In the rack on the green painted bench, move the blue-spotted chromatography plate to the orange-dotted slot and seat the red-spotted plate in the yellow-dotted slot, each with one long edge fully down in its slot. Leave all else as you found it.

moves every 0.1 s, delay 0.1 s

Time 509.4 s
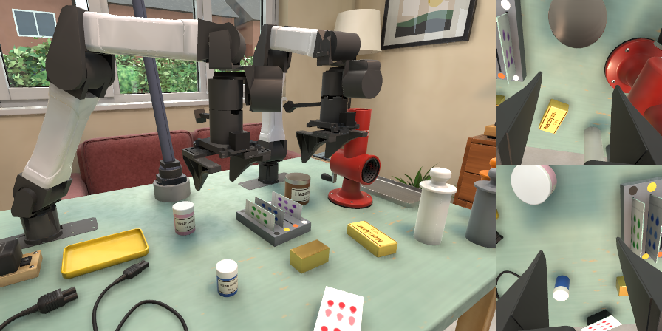C517 R485553376497600500583502555075 L543551413499600501583500555075

hold
R499495500500500498500 L495501496
R497488500499500495500 L488502491500499500460
R494475501499500491500 L477503483501498499460
R491461500498500486500 L466506475501498499465
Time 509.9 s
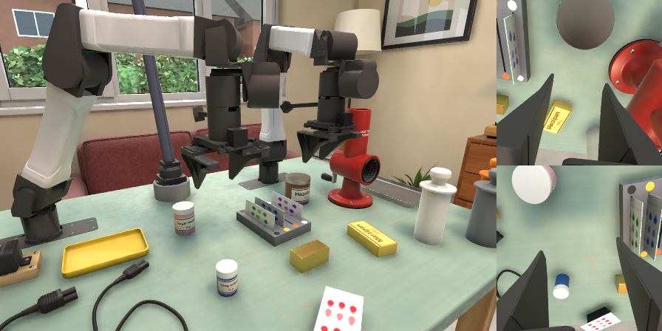C517 R485551376500600500583500555075 L540551411499600501583500556041

R488452501498500482500 L457510467500498499500
R483449501498500481500 L452513463500498498500
R479450503498500481500 L453517464
R476450504497500481500 L455519466
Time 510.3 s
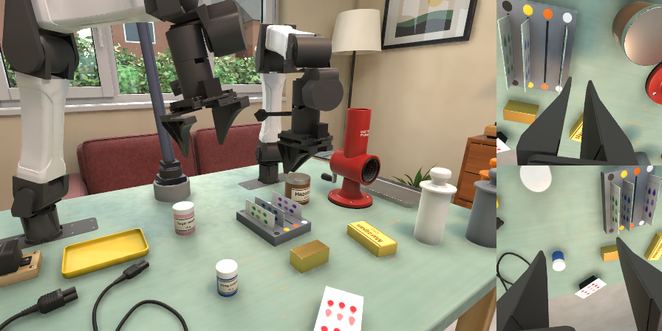C517 R480533377523597497581482555075 L523556399500600503582498558017

R474453504497500481500 L464518473500500499500
R472457504498500481500 L474515481
R475466504498500485500 L485510489
R482476503499500489500 L494505494500500499500
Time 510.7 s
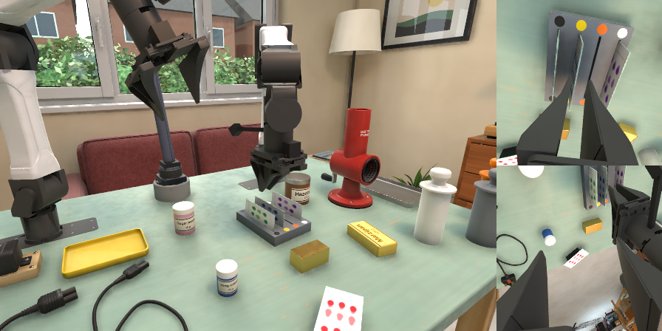C517 R470515378547588495574464556075 L510562390501600503582498558017

R490488502499500494500
R495495502 L499501496
hold
hold
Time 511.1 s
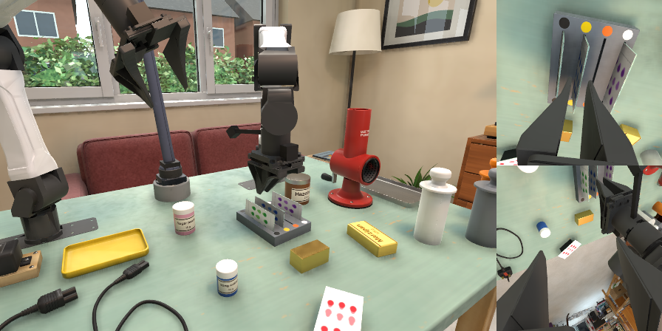C517 R466511378553584494571459557075 L509563390501600503582497558017

L500501497
L502505497500499499500
L505509497500498499500
L506515497500497500500
L507519498500497500500
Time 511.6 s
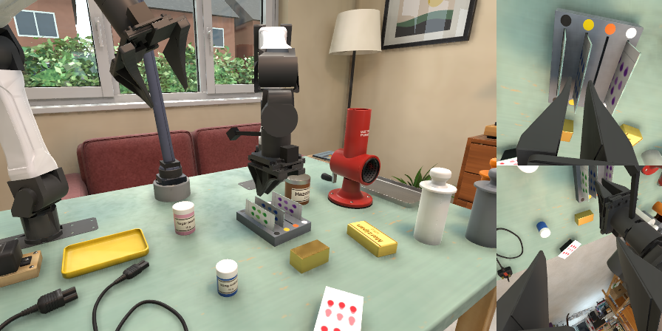C517 R466511378553584494571459557075 L510564389501600502581498559017

L506521498
L504520499
L503517500
L503513501
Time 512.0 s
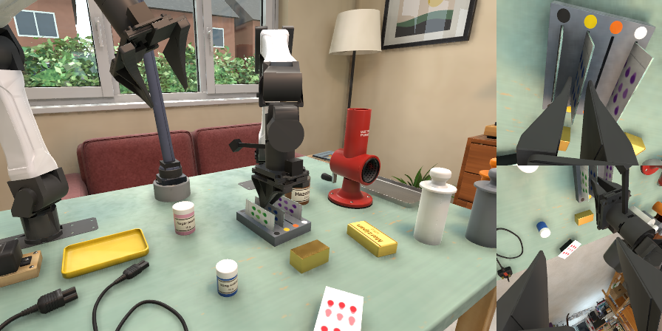C517 R466511378553584494571459557075 L512571388501600501580498560017

hold
hold
hold
L502504502502501500483
hold
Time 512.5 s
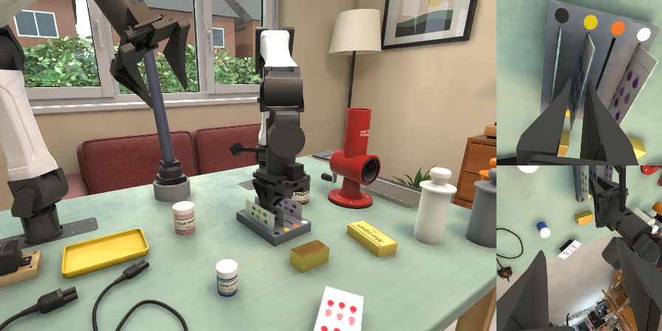C517 R466511378553584494571459557075 L512572388501600501579498561017

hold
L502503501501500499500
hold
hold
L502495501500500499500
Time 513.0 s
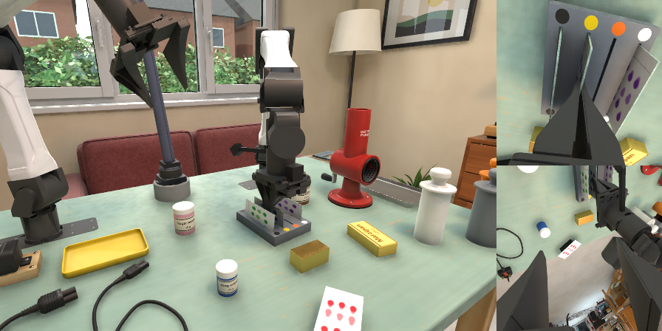C517 R466511378553584494571459557075 L512572388501600502580499560001

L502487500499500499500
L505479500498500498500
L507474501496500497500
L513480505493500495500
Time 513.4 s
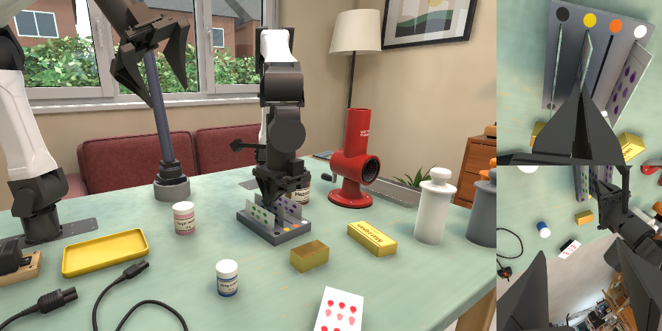C517 R466511378553584494571459557075 L513569388501600501580498560002

L517490509491500493500
L514499510494500494500
L508503508
hold
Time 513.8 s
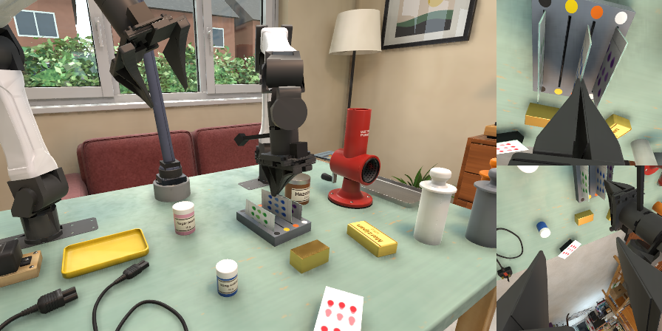C517 R466511378553584494571459557075 L517565390508599492580499560000

hold
hold
L502501506501501498500
L500499508501502498500
L501496506499502497500
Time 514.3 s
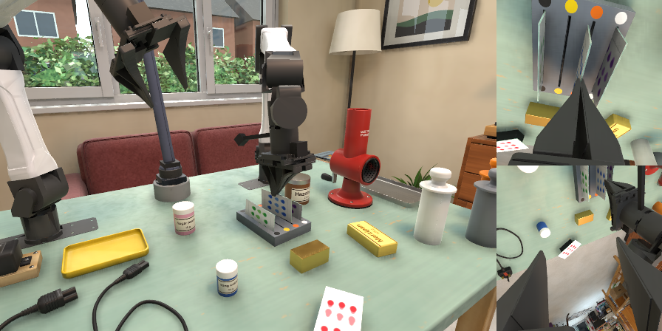C517 R466511378553584494571459557075 L516565390508599491580499560000

L502493503498502497500
L502493502
L501495502
L500497501499501499500
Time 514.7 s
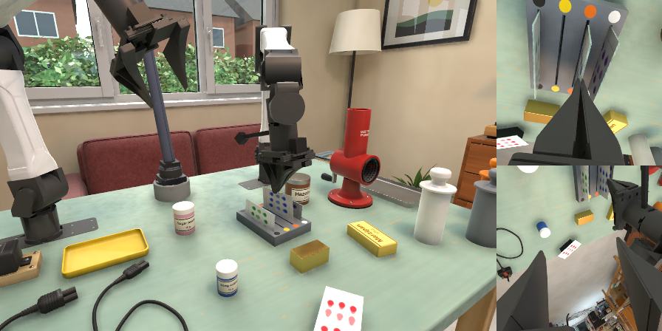C517 R466511378553584494571459557075 L517564392510599490580498559000

hold
hold
L500496498498499500500
L501495497497498501500
L501498497
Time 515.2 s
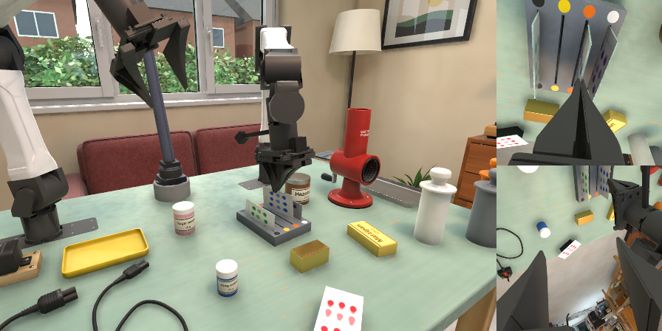C517 R466511378553584494571459557075 L517564392510599490580498560000

L500503498498499500500
L500508499500499500500
L501510501502499500500
L501508501
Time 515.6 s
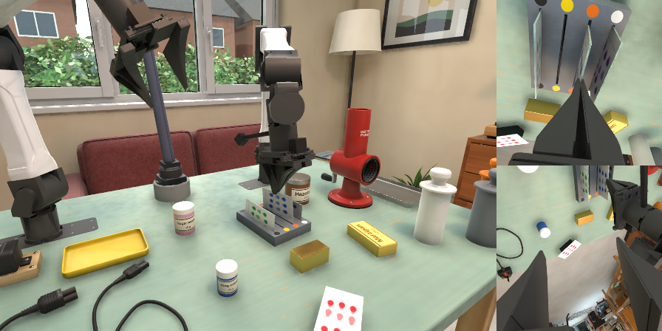C517 R466511378553584494571459557075 L517565391510599489580499561000

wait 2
L500505501
L500504501
L502499500499499500500
L503494499498500499500
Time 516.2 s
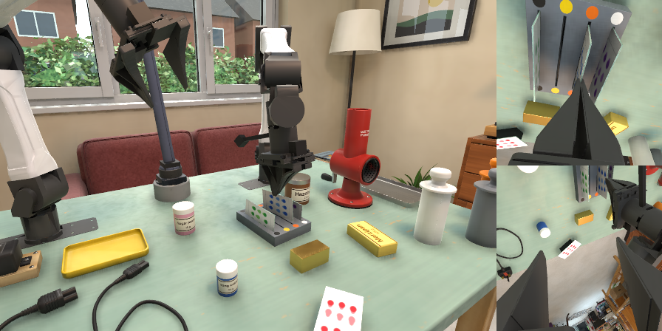C517 R466511378553584494571459557075 L517566391510599489580499561000

L503491498497500499500
L503490498
L502491498
hold
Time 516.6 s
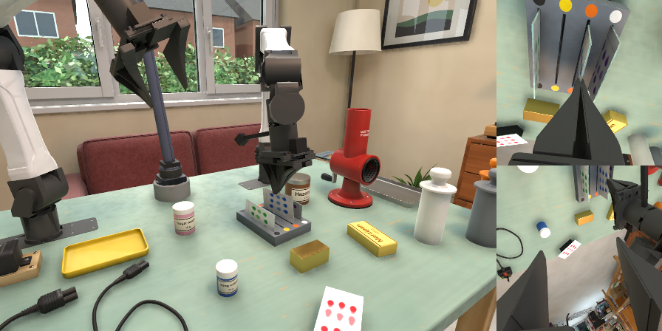C517 R466511378553584494571459557075 L517564391510599488580499561000

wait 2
L501494498498500500500
L500495499499500501500
L500500500500500501500
L500506500501501501500
L500509501
L501510502502500501500
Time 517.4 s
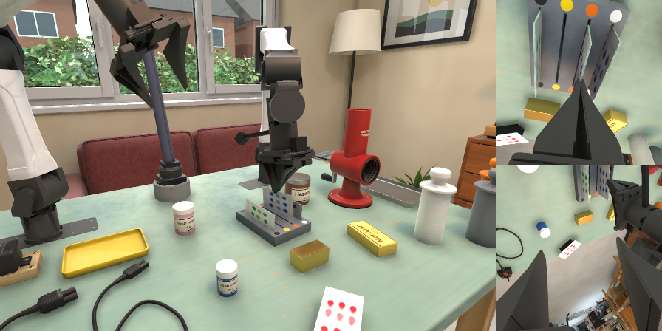C517 R466511378553584494571459557075 L517564391509599488580500560000

hold
hold
hold
L498502502500500500500
L496501502499501499500
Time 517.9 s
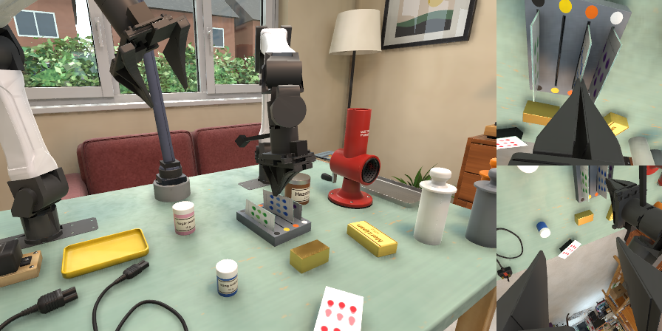C517 R466511378553584494571459557075 L517566391509599489580500560000

L496503503500501500500
L496506503501501501500
L499507499503500503500
L502508497505500505500
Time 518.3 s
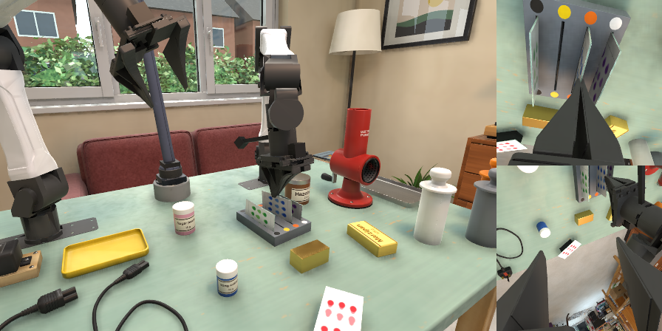C517 R466511378553584494571459557075 L516567392509599489580499560000

L502508497506500505500
L502506497505500504500
hold
L501503498
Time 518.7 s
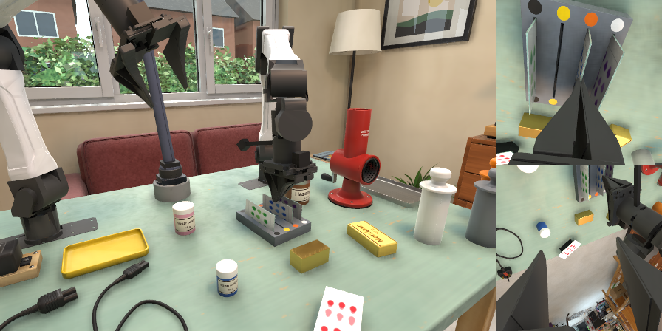C517 R466511378553584494571459557075 L517569391504600495580499560000

hold
hold
L501502498501500501517
hold
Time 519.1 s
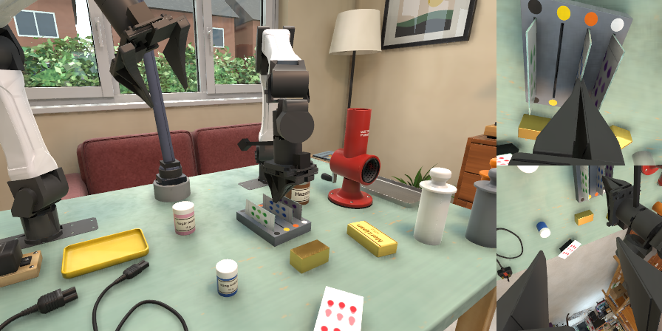C517 R466511378553584494571459557075 L517570391504600496580499560001

hold
hold
L500495499
L500486499499500500500
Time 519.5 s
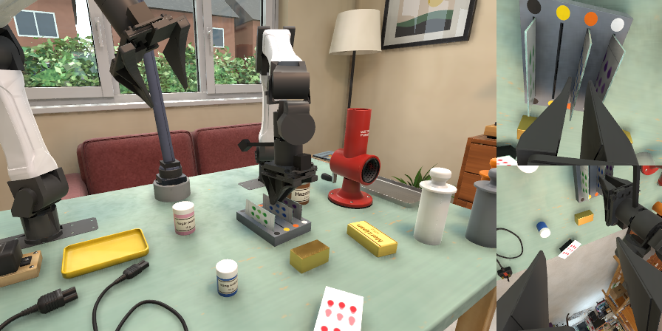C517 R466511378553584494571459557075 L517570391504600497580499560017

L502479496498503498500
L505475489498507495500
L509475477497514491500
L511480463496520487500
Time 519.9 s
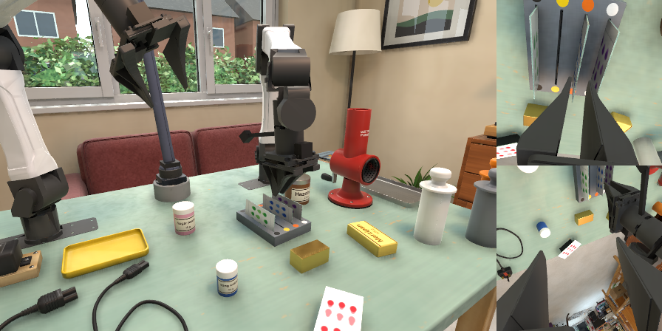C517 R466511378553584494571459557075 L519563389508600495583496555017

L513488453496525483503
L514494448496526481500
L512498446497526480500
L509499445497525479500
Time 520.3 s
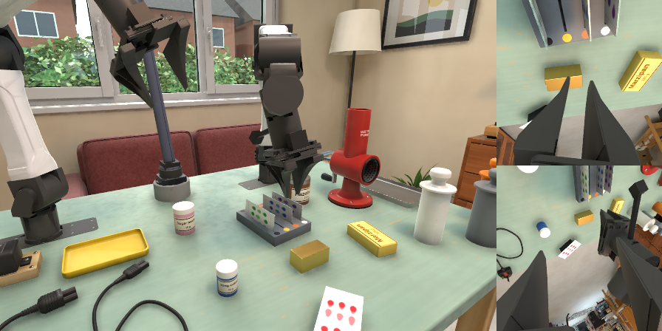C517 R466511378553584494571459557075 L524558371526595484594479527020

L505500445497524479500
L502501444498523478500
L498503443499523477500
L495505444500521476500
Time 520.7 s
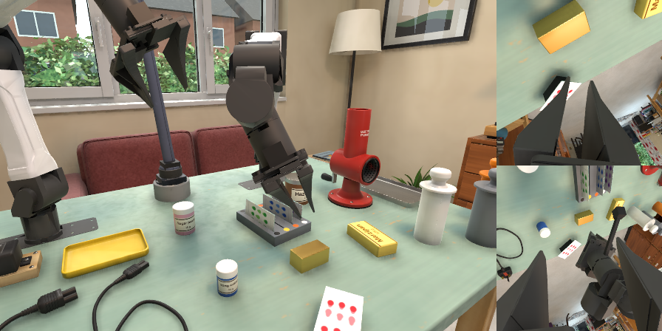C517 R466511378553584494571459557075 L526558349545584469588452498020

L491507448500520475500
L487511452501518476500
L486514461501515479500
L487514471501510484500
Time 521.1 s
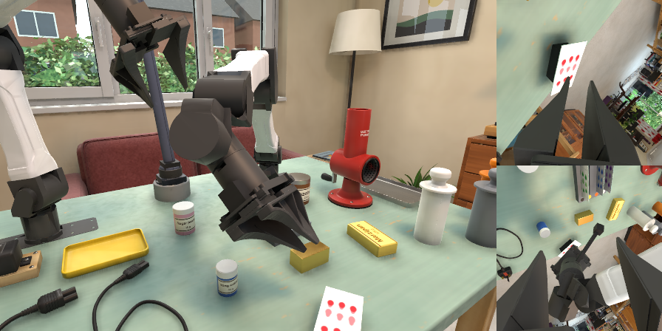C517 R466511378553584494571459557075 L523560330560567456565428477020

L491510483501506490500
hold
hold
hold
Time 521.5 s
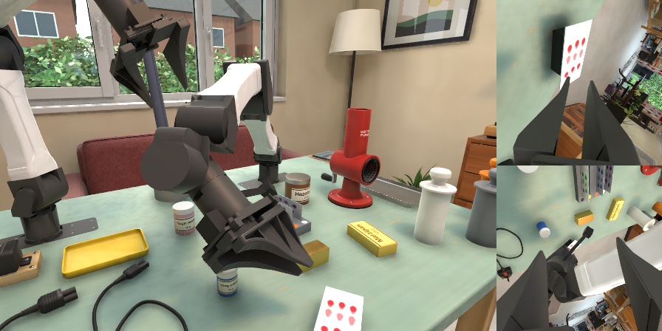C517 R466511378553584494571459557075 L521563325563561453555421472020

L503511497500500500500
L508520496500499500500
L510529494500499501500
L513534493500498501500
L515532494
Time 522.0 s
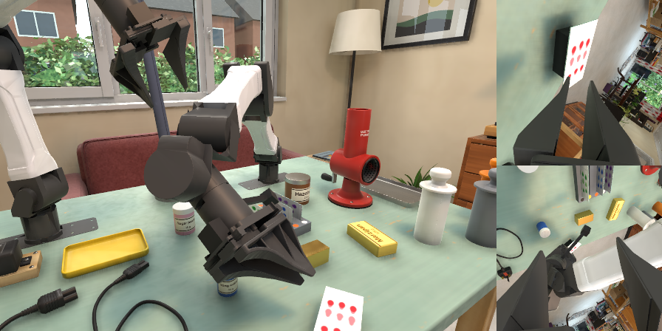C517 R466511378553584494571459557075 L522567323563561452556421474020

L514526496
L511519498
L508515499
hold
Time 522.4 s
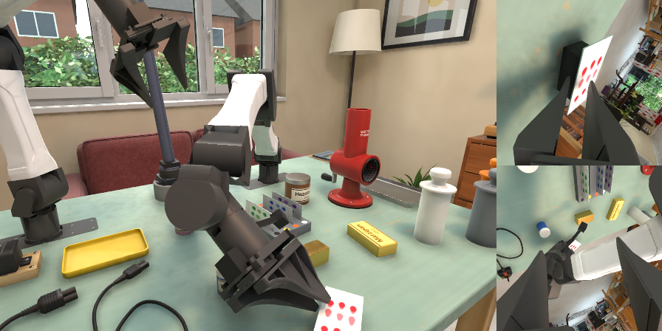C517 R466511378553584494571459557075 L527574321564561452557421476020

hold
hold
L502510501503500500480
hold
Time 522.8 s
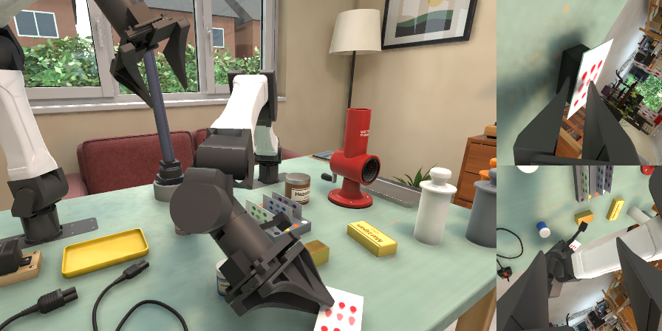C517 R466511378553584494571459557075 L528575321564560452557421476019

hold
L496525504505502506500
L497519505505502505500
L498505504504502506500
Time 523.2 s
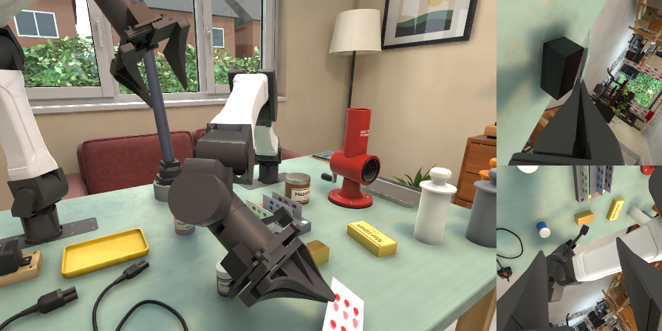C517 R466511378553584494571459557075 L529571319567556451553418479000

L498494503503502506500
L498485503
L495478501
L491472499498501504500
